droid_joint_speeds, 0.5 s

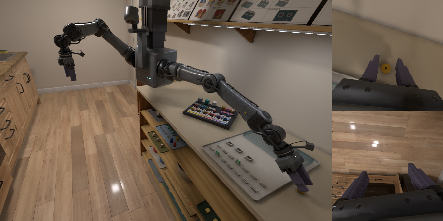R joints 136 5 -132 70 -75 54 145, 565 -113 232, 0 0 -100, 0 100 0, 94. L joints -21 100 -64 33 -2 16 -5, 113 1084 44, 8 76 -64, 99 -10 0, 40. Torso joints 553. Base. Camera 813 1037 572, -60 -64 -47, -75 66 5

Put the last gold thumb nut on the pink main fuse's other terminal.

[0.00, 0.00, 0.00, 0.00, 0.00, 0.00, 0.00, 0.00, -0.08, -0.11, 0.21, -0.07, -0.07, -0.04, -0.14, 0.58, 0.000, 0.000, 0.000, 0.000]
